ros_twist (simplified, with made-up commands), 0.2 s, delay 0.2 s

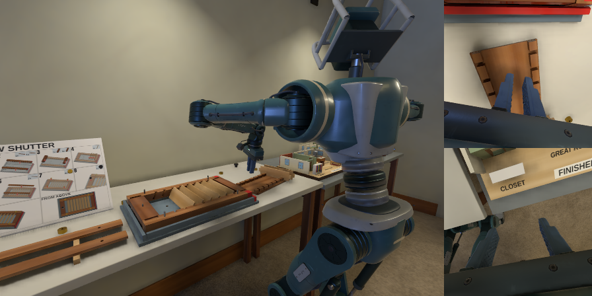R 328 -373 162, 0 -1 -100, 10 -100 1, 63. L 398 134 98, 20 -1 -98, 97 -9 20, 16. Base. Camera -391 695 388, 87 -45 -19, -46 -89 0

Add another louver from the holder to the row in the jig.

right_twist: {linear: {x: 0.000, y: 0.000, z: 0.000}, angular: {x: 0.00, y: 0.00, z: 0.00}}
right_gripper: {position: 0.063}
left_twist: {linear: {x: 0.057, y: -0.209, z: 0.001}, angular: {x: 0.09, y: 0.21, z: -1.18}}
left_gripper: {position: 0.016}
cmd_vel: {linear: {x: 0.000, y: 0.000}, angular: {z: 0.00}}
